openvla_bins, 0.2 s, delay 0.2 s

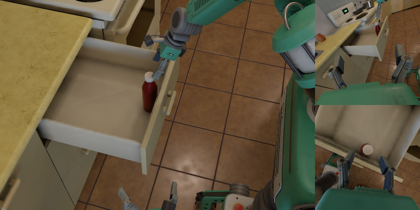R -4 -126 1225, -41 52 75, 1 -82 58, 64. L -26 208 944, -21 -65 73, 97 -5 24, 116. Camera 1162, 0 -58 -82

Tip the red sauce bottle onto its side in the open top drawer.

120 138 142 128 128 128 140 128 128 128 128 128 128 255
